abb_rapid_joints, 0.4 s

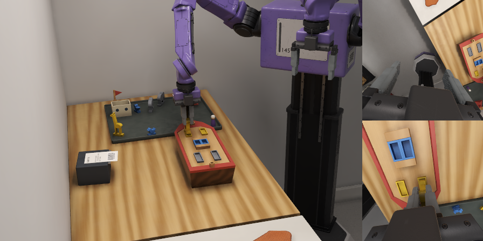R joints 138 34 11 108 -40 -49 2, 472 -310 960, 0 0 -100, 64 -77 0, 15. L joints 146 0 13 64 23 -100 42, 586 175 1246, 0 0 -100, 0 -100 0, 94. Torso joints 827. Base. Camera 1987 564 1739, -79 -47 -41, -49 87 -4
T_ROB_R: MoveAbsJ [138.3,34.3,10.7,108.5,-39.8,-49.3,1.6], vmax, fine, tool0;
T_ROB_R: g_MoveTo 15.0;
T_ROB_L: MoveAbsJ [145.9,0.1,13.1,63.8,23.2,-99.7,42.4], vmax, fine, tool0;
T_ROB_L: g_MoveTo 94.0;
Set_torso [827.5];
Set_base [0.0,0.0,0.0];

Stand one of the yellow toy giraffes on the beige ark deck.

T_ROB_R: MoveAbsJ [136.3,34.3,10.9,107.9,-41.6,-47.3,1.3], vmax, fine, tool0;
T_ROB_R: g_MoveTo 0.1;
T_ROB_L: MoveAbsJ [145.5,-0.1,13.1,63.2,23.4,-100.0,42.7], vmax, fine, tool0;
Set_base [0.1,0.0,0.0];
